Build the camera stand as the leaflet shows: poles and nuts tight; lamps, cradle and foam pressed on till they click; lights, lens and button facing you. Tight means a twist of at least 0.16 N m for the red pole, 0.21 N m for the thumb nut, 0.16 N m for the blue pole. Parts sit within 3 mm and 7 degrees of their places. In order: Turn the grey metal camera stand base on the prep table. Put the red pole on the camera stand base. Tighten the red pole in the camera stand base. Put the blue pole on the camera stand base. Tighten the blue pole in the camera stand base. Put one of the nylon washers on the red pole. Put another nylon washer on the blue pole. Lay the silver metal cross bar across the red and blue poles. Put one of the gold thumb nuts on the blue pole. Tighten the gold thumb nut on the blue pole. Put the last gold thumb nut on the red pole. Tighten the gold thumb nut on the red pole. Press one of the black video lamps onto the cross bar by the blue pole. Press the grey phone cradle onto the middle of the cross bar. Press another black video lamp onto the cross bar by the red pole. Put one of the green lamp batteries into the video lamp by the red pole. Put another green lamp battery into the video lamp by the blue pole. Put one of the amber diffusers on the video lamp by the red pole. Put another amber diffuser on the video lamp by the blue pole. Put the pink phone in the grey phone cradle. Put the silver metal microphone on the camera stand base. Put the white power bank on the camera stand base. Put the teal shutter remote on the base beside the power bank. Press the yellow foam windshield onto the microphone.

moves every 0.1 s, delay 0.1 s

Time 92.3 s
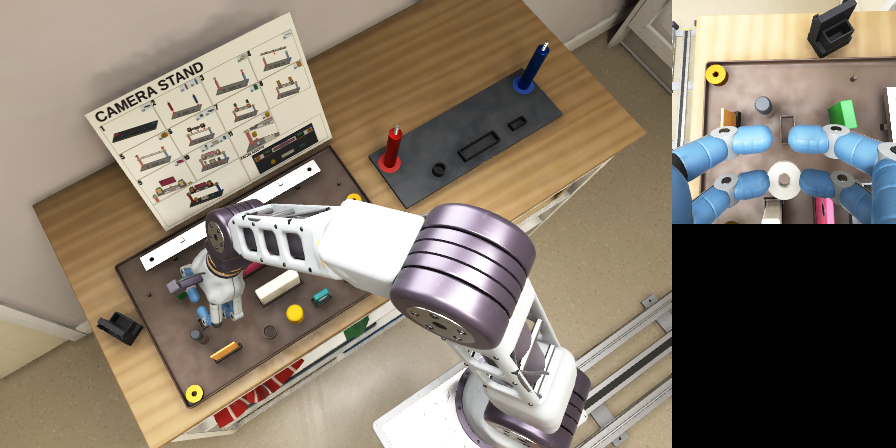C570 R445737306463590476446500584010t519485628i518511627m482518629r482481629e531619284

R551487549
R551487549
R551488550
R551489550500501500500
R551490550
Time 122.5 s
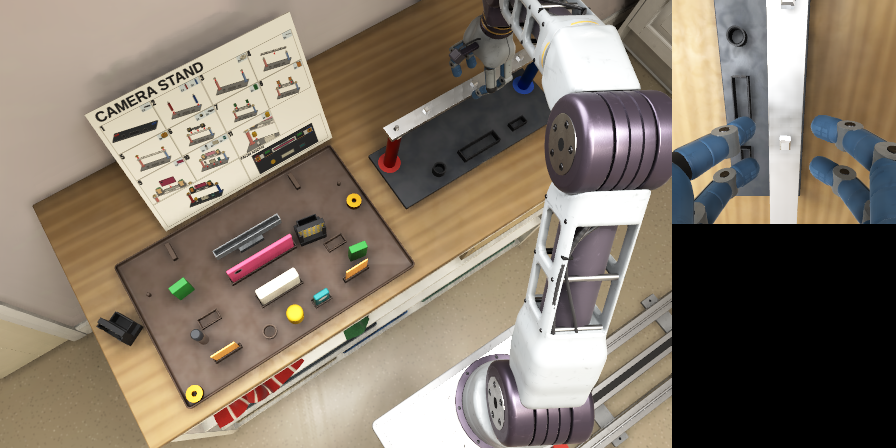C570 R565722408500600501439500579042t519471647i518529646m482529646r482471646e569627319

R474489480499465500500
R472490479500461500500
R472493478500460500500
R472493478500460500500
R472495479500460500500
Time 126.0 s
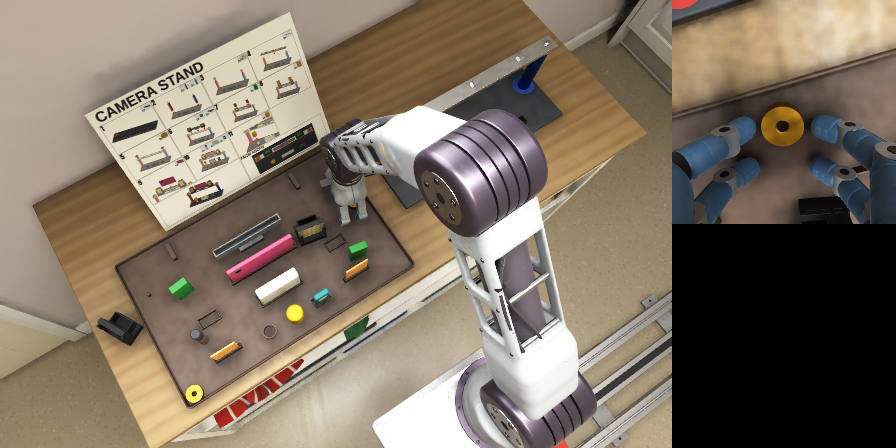C570 R503768361500600500530500405042t519471647i518529646m482529646r482471646e535631313

hold
Rt500503500i500497500m500497500r500503500
Rt500507500i500494500m500494500r500506500
Rt500510500i500490500m500491500r500510500
Rt500510500i500489500m500490500r500510500
Rt500503499i500496499m500496499r500504499
Rt500506497i500491496m500492497r500507497
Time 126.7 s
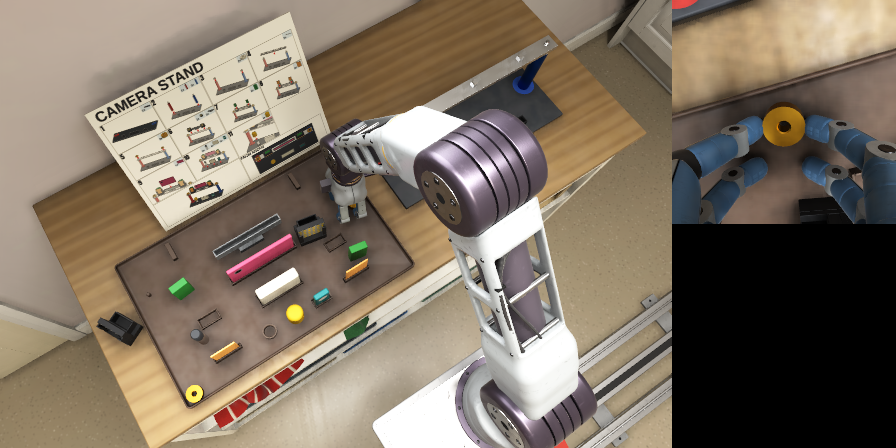C570 R503768361500600500530500405027t519479647i518522647m482519646r482481646e535631313

Rt500511495i500484493m500488494r500512494
hold
R501495501t500514495i500482494m500490496r500511496
R501487501m500495499r500505499
R504474503
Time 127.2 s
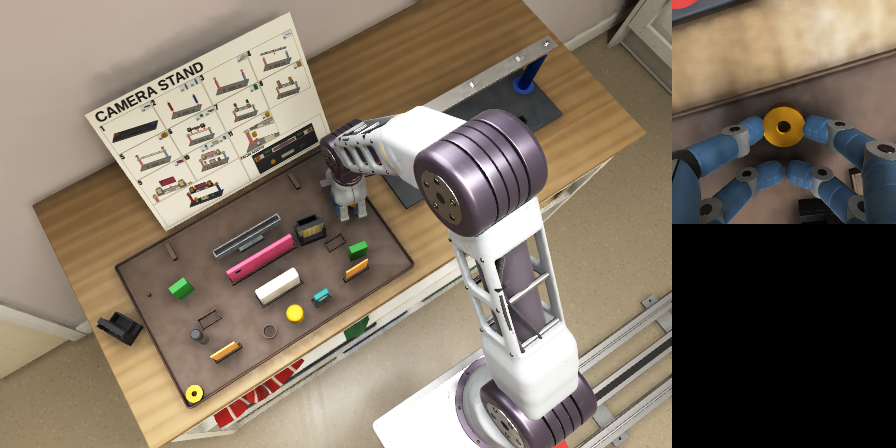C570 R504767361500600500530500405026t519479646i518521646m482507640r482493641e536630312

R508463507t500513496
R514451512500501500500
R518443516500503500500
R521437517500504500500
R522436519500505500500
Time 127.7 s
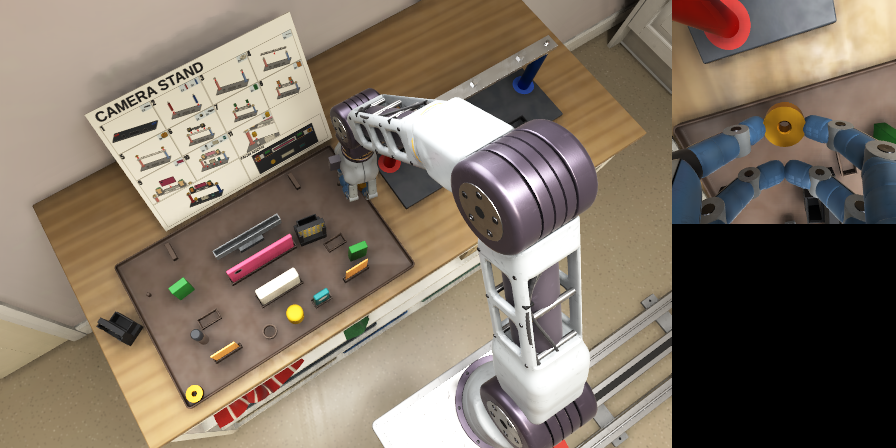C570 R510744366500600500528500404025t519480646i518522646m482507641r482493641e547620302

R526440522500506500500
R533448527500508500500
R541461534499510499500
R548475540499512499500
R552488543500513499500
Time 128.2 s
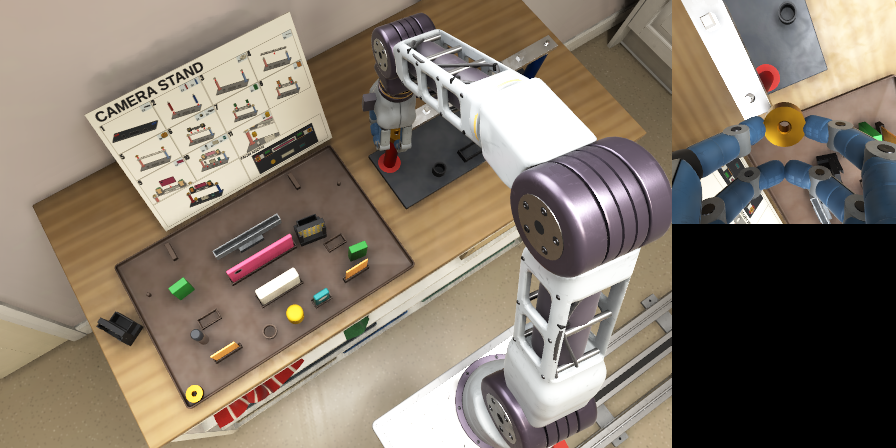C570 R527718380500600500514500401025t519480646i518522646m482507641r482493641e558617300

R554494544501513500500
R554498545500513500500
R554499545500513500500
R554500545500513499500
R554501544501513499500
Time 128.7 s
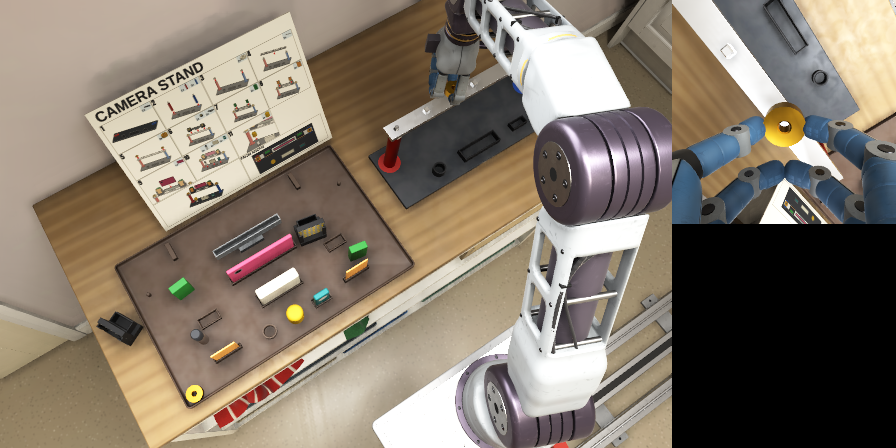C570 R554715403499600500490499400025t519480646i518522646m482507641r482493641e566625316

R554502545501514499500
R554502544501514499500
R554504545500513500500
R554505544500512500500
R551507542500510500500
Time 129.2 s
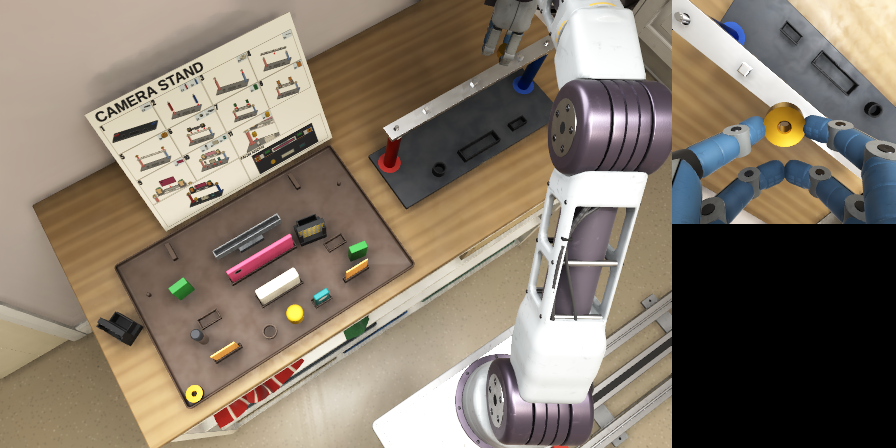C570 R582716425499600500467499406025t519480646i518522646m482507641r482493641e578641335

R545508537501507499500
R534511527
R520514516
R508513507
R502507503
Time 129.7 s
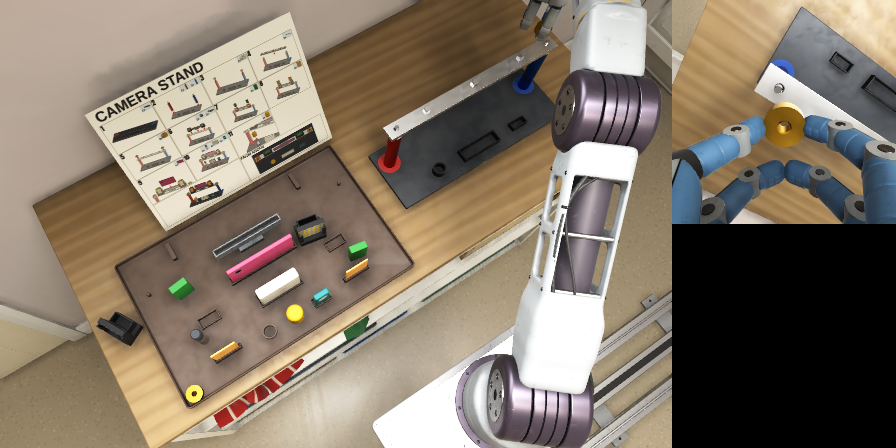C570 R600722439500600500459500409025t519480646i518522646m482507641r482493641e586656346

hold
hold
hold
R504500497
R508501495500500499500
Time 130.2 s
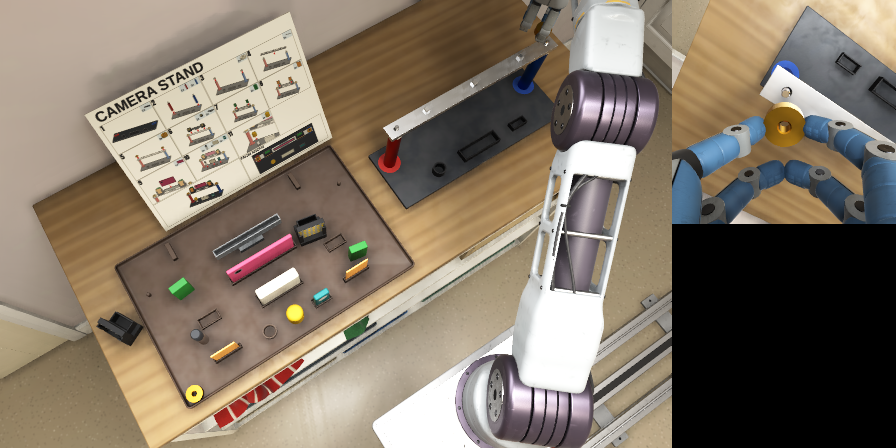C570 R601723440500600500459500409025t519480646i518522646m482507641r482493641e586656346

R511502494500501498500
R510502495500500498500
R507501496
hold
hold
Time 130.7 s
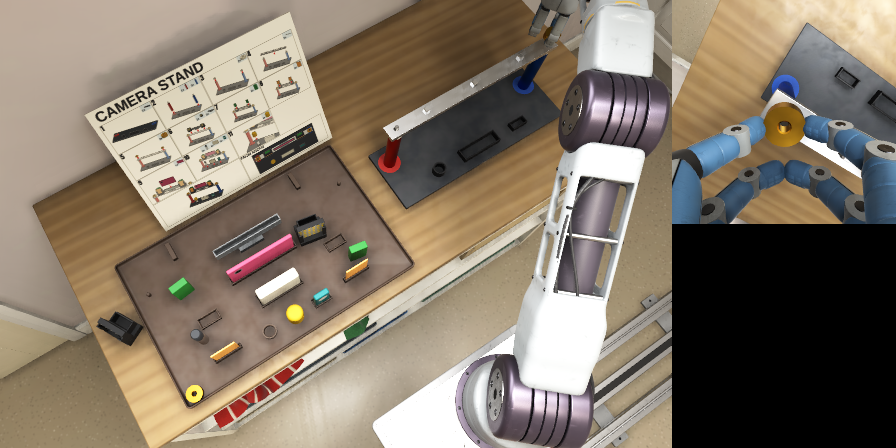C570 R605724437502600500459501409025t519480646i518522646m482507641r482493641e587654344

hold
R499501500
R500503500
R500505500
R500505500
R500505500
R500505500
